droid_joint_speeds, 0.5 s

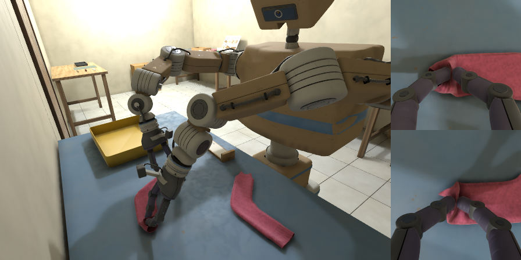R joints 105 9 -112 61 -61 36 128, 486 -85 24, -10 37 -93, 93 36 5, 0, tips 0 -9 148, 0 8 149. L joints 109 0 -125 67 -43 1 -116, 603 61 26, 50 -17 -85, -21 -98 7, 0, tips 0 3 146, 0 -13 146. Torso joints 383. Base. Camera 695 469 450, -46 -78 -43, -85 53 -5

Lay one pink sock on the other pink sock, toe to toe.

[0.17, -0.09, -0.01, -0.13, -0.13, 0.19, -0.04, 1.00, 0.000, 0.043, -0.024, 0.000, -0.057, -0.042, 0.18, 0.01, 0.09, 0.07, -0.13, 0.10, 0.05, 1.00, 0.000, 0.000, 0.000, 0.000, 0.000, 0.000, 0.000, 0.000, 0.000, 0.000]
